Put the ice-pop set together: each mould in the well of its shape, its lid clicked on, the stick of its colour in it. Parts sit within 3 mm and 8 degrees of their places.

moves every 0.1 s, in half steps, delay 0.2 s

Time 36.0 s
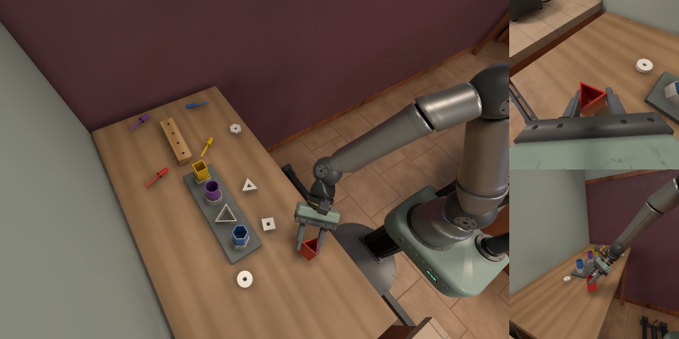C559 R547677292484565426402500521043e619575343

R475402510500514500500
R449422520500528500500
R430450530500542500500
R416474536500550500500
R413492538498552501500
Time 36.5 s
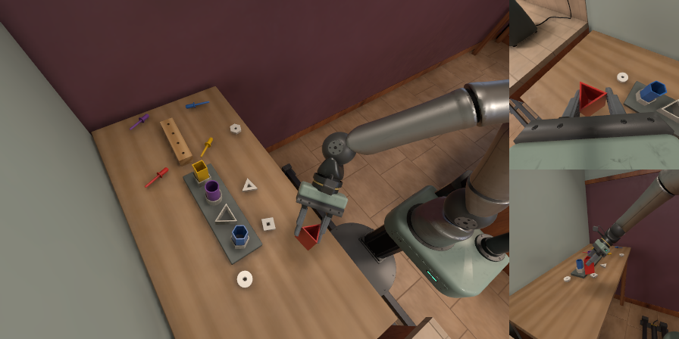C559 R539653296472566430407500537043e632567334

R411500539498554501500
R411502542500554500500e479508506
R412502544503554500500
R415502544501554502500
R415500541501554502500
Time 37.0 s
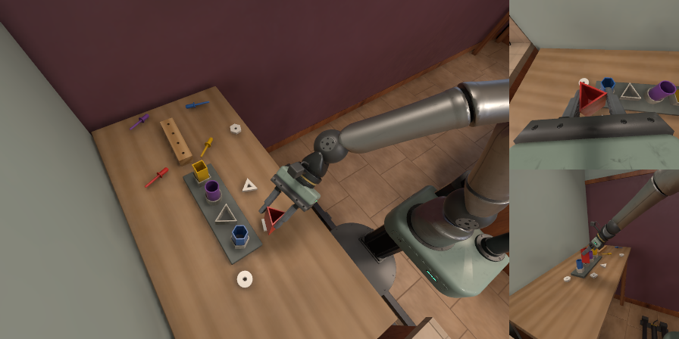C559 R517651305445565448432501574043e628568333

R415504544500554500500
R418516544500554500500
R425528541503550500500
R445542528503536500500
R468554515501522502500
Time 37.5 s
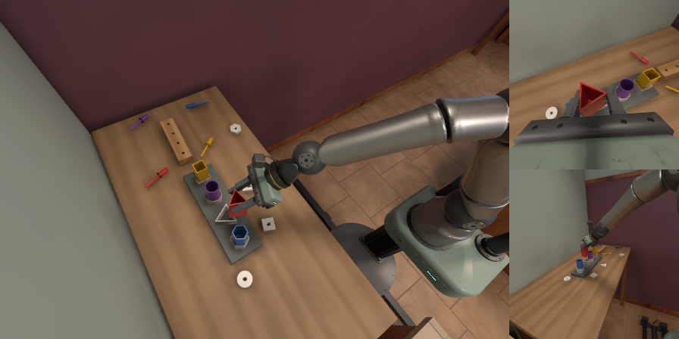C559 R491653318426566485482501598042e617572326

R487548510
R498532501
R501516502
hold
hold
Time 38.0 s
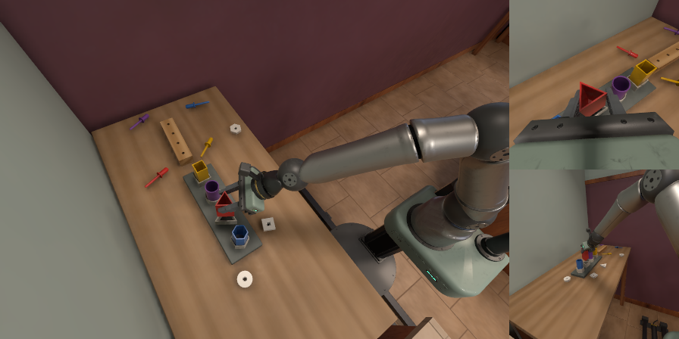C559 R485664322424565497496500600043e607578321

hold
R500508500
R499518498
R499526498
R500528500
R500528500
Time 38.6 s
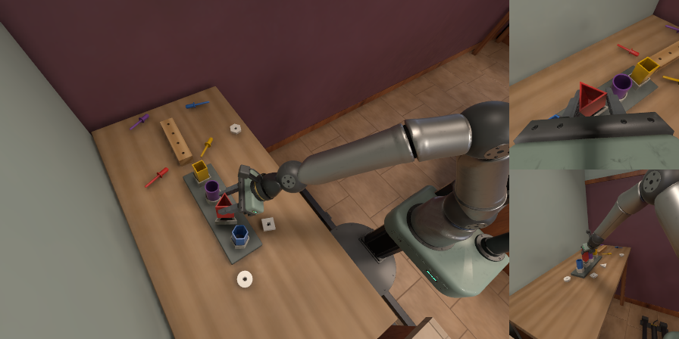C559 R485666322424565497495500600043e606579322

R500530500
R500530500
R500526500
R502520499
R500512500
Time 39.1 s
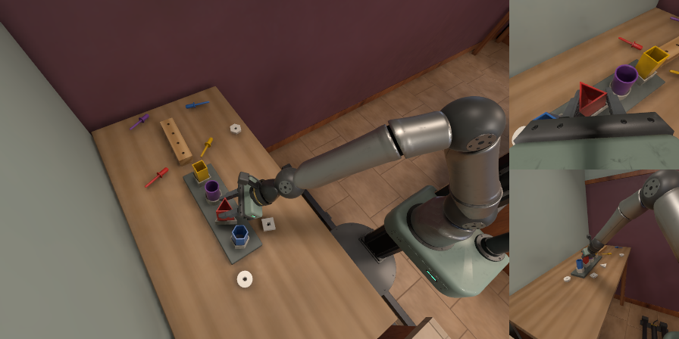C559 R485675322424565497496500600043e602582328

hold
hold
R500500500500502500515
hold
hold
hold
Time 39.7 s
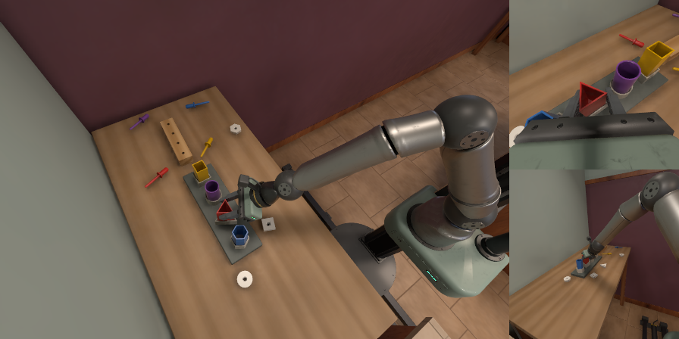C559 R485677321424565497496500600054e601584330

hold
hold
R506488501
R512472499
R519452492
R524444486
